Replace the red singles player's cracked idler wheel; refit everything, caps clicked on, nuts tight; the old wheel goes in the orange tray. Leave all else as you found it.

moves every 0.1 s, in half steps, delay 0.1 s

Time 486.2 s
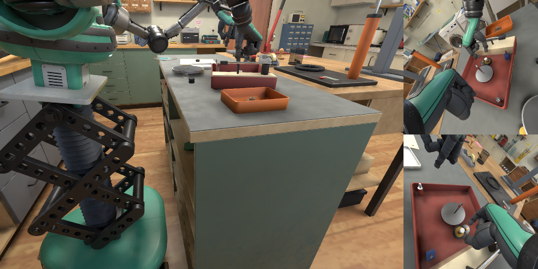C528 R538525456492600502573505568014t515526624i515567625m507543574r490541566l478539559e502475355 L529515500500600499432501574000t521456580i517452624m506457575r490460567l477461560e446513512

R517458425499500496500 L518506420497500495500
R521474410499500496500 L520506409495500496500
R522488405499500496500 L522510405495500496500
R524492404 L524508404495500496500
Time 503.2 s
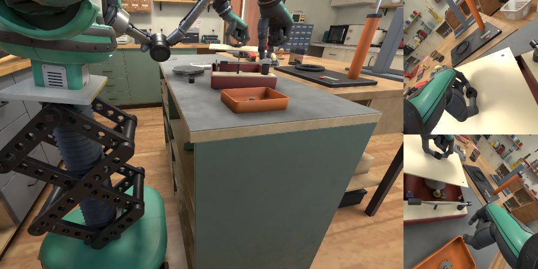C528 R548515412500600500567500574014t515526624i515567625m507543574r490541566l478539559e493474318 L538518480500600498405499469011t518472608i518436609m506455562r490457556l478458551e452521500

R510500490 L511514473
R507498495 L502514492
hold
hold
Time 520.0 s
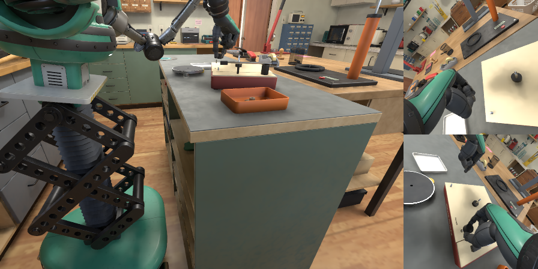C528 R516521452488599500567508574008t516531624i515564625m507545562r490543556l478542551e501471347 L528515503500600500406500465000t524454582i517448626m506456575r490460570l477462564e442521510

R500520500498500494500 Li500503499m500500499
R498530501499500491500 Lt499501499i500502499
R498530501499500491500
R498524501
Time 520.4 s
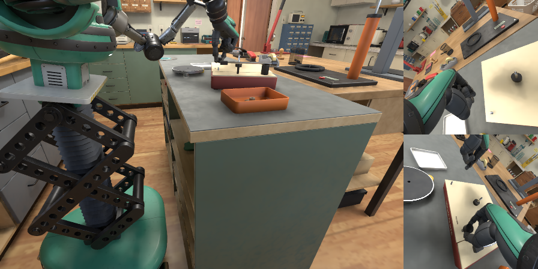C528 R516525452492600499567506574008t516531624i515564625m507545562r490543556l478542551e502472347 L528515503500600500406500465000t521456580i517452624m506456574r490460566l477462560e442521510

R498518501501500497500 Li500501500
R500514500e500498500 Li500502500
R500510500 Li500501500
R499506498 Li500499500
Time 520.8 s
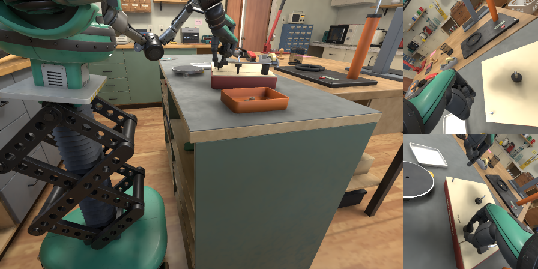C528 R516529452494600500567504574008t516531624i515564625m507545562r490543556l478542551e502473348 L528515503500600500406500465000t521456580i517453624m506456574r490460566l477462560e442521510

R499506498
R500506500
Li500498501
R500500500 Li500498501
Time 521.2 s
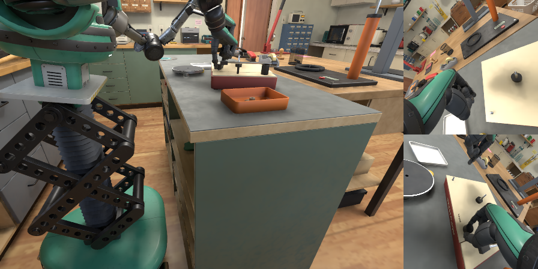C528 R516530452494600500567504574008t516531624i515564625m507545562r490543556l478542551e502473348 L528515503500600500406500465000t521456580i518454624m506456574r490460566l477462560e442521510

hold
hold
hold
R500502500
R500504500
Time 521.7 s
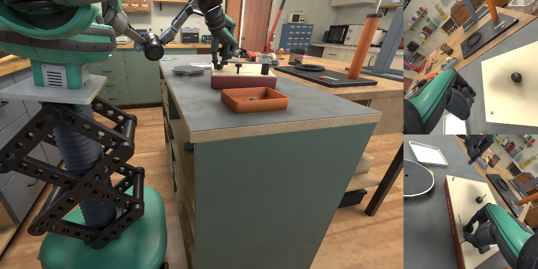C528 R516530452494600500567504574008t516531624i515564625m507545562r490543556l478542551e502473348 L528515503500600500406500465000t521456580i518452624m506456574r490460566l477462560e442521510

R500504500
R499504498
hold
R500504500
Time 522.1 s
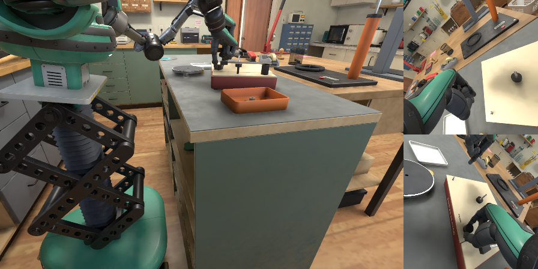C528 R516531452494600500567504574008t516531624i515563625m507545562r490543556l478542551e502473348 L528515503500600500406500465000t521456580i518452624m506456574r490460566l477462560e442521510

hold
hold
R500502500t501512497i502489497
R500500500t500504499i500496499
Rt500499500i500501500
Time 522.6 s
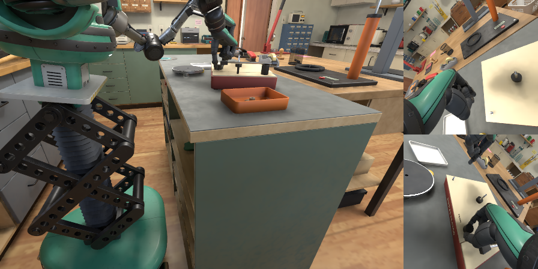C528 R516531452494600500567504574008t516531624i515563625m507545562r490543556l478542551e502473348 L528515503500600500406500465000t521456580i518452624m506456574r490460566l477462560e442521510

R499500498t500499500i500501500
Rt500499500i500502500
Rt500498500i500502500
R500496500t500493500i500506500m500499502r500499501l500499501
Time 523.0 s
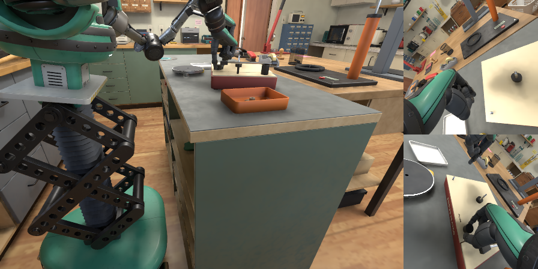C528 R516531452494600500567504574012t516528625i515566625m507545562r490543556l478542551e502473348 L528515503500600500406500465000t521456580i518452624m506456574r490460566l477462560e442521510

R500490500t500493500i500506500m500499506r500499502
R500482500r500498506l501498505
R500478500m499500506r500499504l501499504
R500474500m499500506
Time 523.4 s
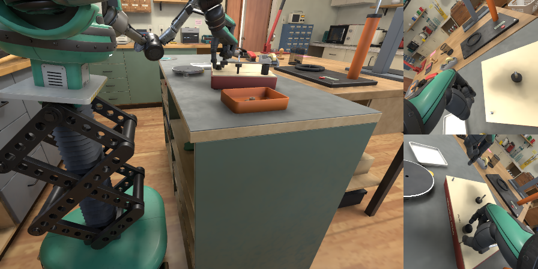C528 R516529452494600500567504574021t515522625i515572625m507544567r490541559l478540553e502473347 L528515503500600500406500465000t521456580i518452624m506456574r490460566l477462560e442521510

R502470499r500498503l500500502 L498500497
R508460490r500498503 L496500483500510500500
R519454478m500500502r500499503l500500502 L491502465502524499500
R536462454501500497500 L486504444502538496500
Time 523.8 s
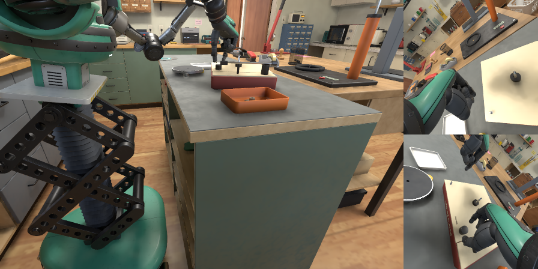C528 R517523451494600500567504574022t515521625i515573625m506544573r490539563l478539557e501471347 L527515501500600500405500467000t521456580i518452624m506456574r490460566l477462560e442521509

R553478435r500501501l501500502e489494442 L484508426499550496500
R561490422501500497500r500501501 L482510413499558496500
R564494420r500501501 L480508407498562494500
R564494420501500497500l500500501 L477508406498564494500
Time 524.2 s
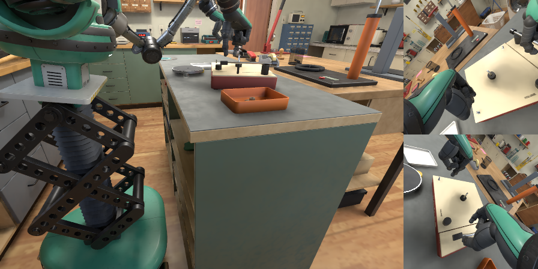C528 R526517439496600500567503574022t515521625i515573625m506544574r490540565l479539559e499469336 L524517487503600500400503500000t521456580i518452624m506456574r490460566l477462560e439525508

R565494422499500496500r500500501 L477510406497564495500
R564496423499500496500e482506452 L478510408497564495500
R560496425e481506455 L480510410495562496500
R553496435501500497500e484504465 L483508422496554498500
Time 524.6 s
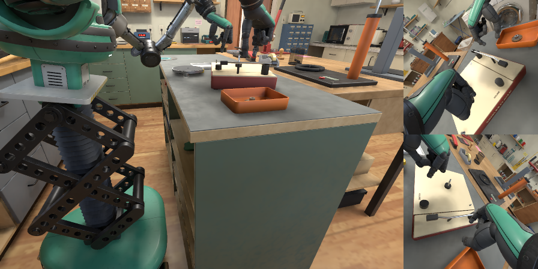C528 R540516423498600500567501574022t515521625i515573625m506544574r490540566l479539559e496472324 L520519468507600497411507545000t521456580i518452624m506456574r490460566l477462560e439528505

R542496447 L486506437496544498500
R528496464501500497500 L491502458496530498500
R517500479 L492504474497518499500
R509498492
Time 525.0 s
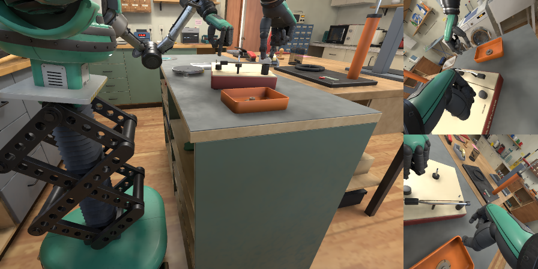C528 R549515411500600500567500574022t515521625i515573625m506544574r490540566l479539560e493473318 L517520454507599493430510571000t521456580i518452624m506456574r490460566l477462560e441530501

L499500498500502500500
hold
hold
hold
L500512500
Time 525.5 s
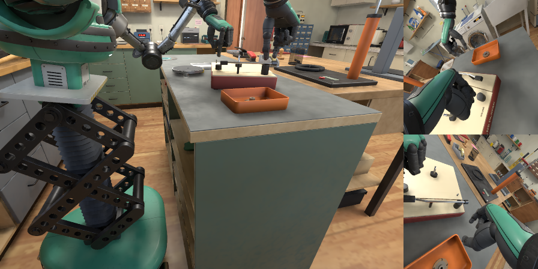C528 R551515410500600500567500574022t515521625i515573625m506544574r490540566l479539560e493473318 L517520453507599492432510573000t521456580i518452624m506456574r490460566l477462560e442530501

L500524500
L499530498
L498526501
L498522501
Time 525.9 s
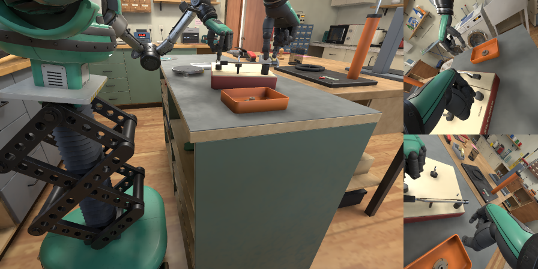C528 R551515410500600500567500574022t515521625i515573625m506544574r490540566l479539560e493473318 L517524452507599492432510573000t521456580i518452624m506456574r490460566l477462560e440531501

L500516500
L499514498
L500516500i499499500
L500522500
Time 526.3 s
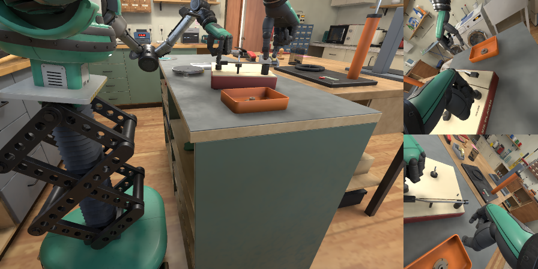C528 R550515410500600500567500574022t515521625i515573625m506544574r490540566l479539560e493473318 L516527452508599492432511573000t521456580i518454624m506456574r490460566l477462560e438533501

L501526502
L499528503i499497501
L499532503i499498501
Li499497501
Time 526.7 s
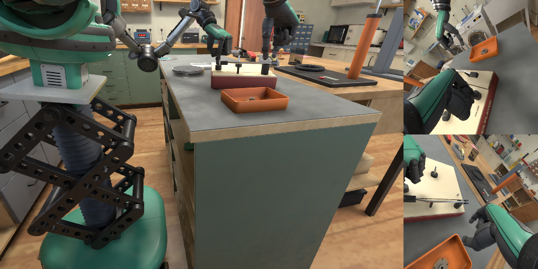C528 R550515410500600500567500574022t515521625i515573625m506544574r490540566l479539560e493473318 L517528452509599492432512573000t521457580i518456623m506456574r490460566l477462560e437533501

Li499496501
L499534503i499494502
Li499495502
L498532504
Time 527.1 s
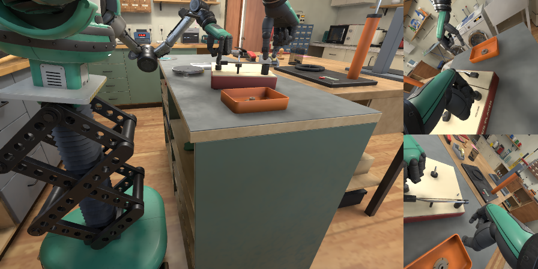C528 R550515410500600500567500574022t515521625i515573625m506544574r490540566l479539560e493473318 L517528452509599491432513573000t521456580i518456623m506456574r490460566l477462560e437533501

L499524503i499493502
L499512503i498492503
L501502502
L501490502i498492502
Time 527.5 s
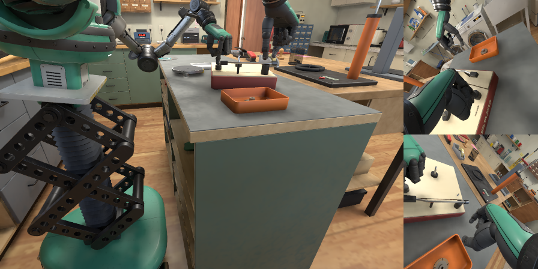C528 R550515410500600500567500574022t515521625i515573625m506544574r490540566l479539560e493473318 L516527452508599492432511573000t521456580i517454624m506456574r490460566l477462560e437533501

L500476500
L499464498i500501500
L499466498i500502500
L500478500i501504499
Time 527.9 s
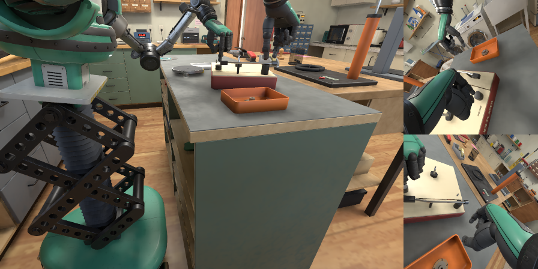C528 R550515410500600500567500574022t515521625i515573625m506544574r490540566l479539560e493473318 L516522452507599492432510573000t521456580i516447626m506456574r490460566l477462560e441530501

L500488500i501504499
L500496500
hold
hold
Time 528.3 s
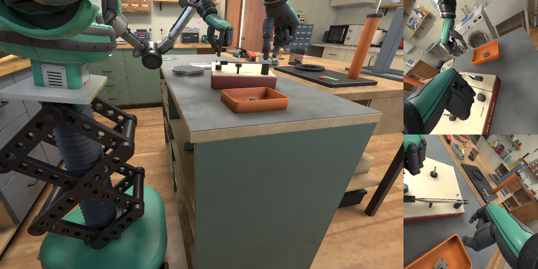C528 R551515410500600500567500574022t515521625i515573625m506544574r490540566l479539560e493473318 L516520452507599492432510573000t521456580i518452625m506456574r490460566l477462560e442530501

hold
hold
hold
L501502502
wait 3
L500482500
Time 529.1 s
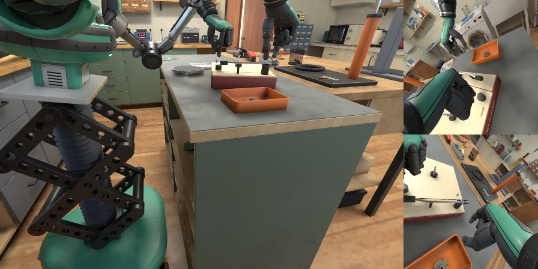C528 R551515410500600500567500574022t515521625i515573625m506544574r490540566l479539560e493473318 L517521453507599492432510573000t521456580i518452625m506456574r490460566l477462560e442530501

L500468500
L500466500
L499478498
L499488498
